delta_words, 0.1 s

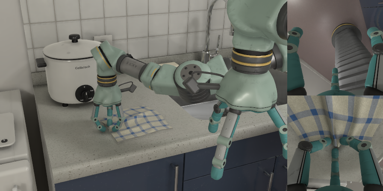R -114 533 936, 0 100 0, 1 0 -100, 23, tips 0 -19 146, 17 11 146, -18 10 147. L 166 323 487, 0 100 0, -37 0 93, 142, tips 0 82 147, 71 -41 147, -71 -41 147. Camera 1398, 0 41 91, 100 0 0

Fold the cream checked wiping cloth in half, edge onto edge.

R right 2 down 4 away 1 tipaway 0 close 8t500504500i497497500m505497500 L left 1
